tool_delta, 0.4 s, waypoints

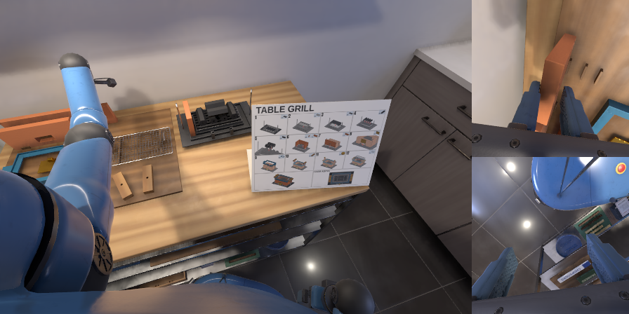R 242 749 17, 0 100 0, -97 0 23, 94. L -572 563 657, -33 92 21, 26 31 -92, 29. Base. Camera 1529, 0 81 59, 100 0 0

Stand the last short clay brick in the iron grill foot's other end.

L499507498496500501500 B500500500
